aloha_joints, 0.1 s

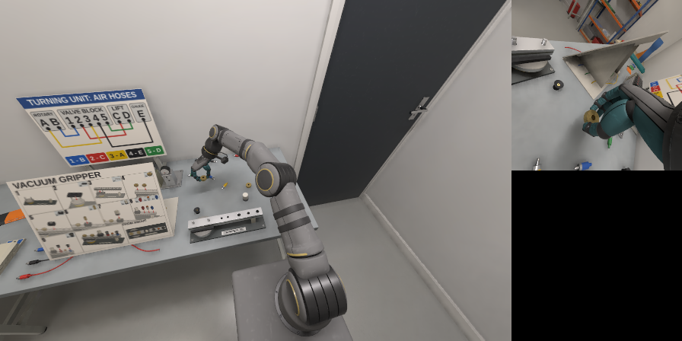R joints -2 59 36 49 6 70 -82, 550 262 958, 0 0 -100, -17 98 0, 21, tips 13 22 104, 18 56 105, 3 55 105. Torso joints 545. Base. Camera 19 142 1518, 68 -15 -72, -21 -98 0
[-0.028, 1.038, 0.633, 0.848, 0.105, 1.226, -1.428, 0.26, 0.013, 0.022, 0.104, 0.018, 0.056, 0.105, 0.003, 0.055, 0.105, 0.545, 0.000, 0.000, 0.000]

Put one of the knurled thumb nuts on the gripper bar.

[-0.044, 1.006, 0.673, 0.867, 0.090, 1.338, -1.533, 0.07, 0.014, 0.035, 0.100, 0.017, 0.047, 0.102, 0.003, 0.049, 0.103, 0.545, 0.000, 0.000, 0.000]
